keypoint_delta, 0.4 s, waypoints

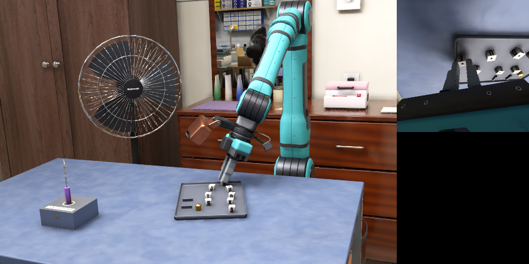R 53 442 1309, -42 90 -11, 26 0 -97, 15. Base. Camera 470, -1 22 97, 100 5 0

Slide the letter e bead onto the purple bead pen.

R489469496504500483498500512 B500500500
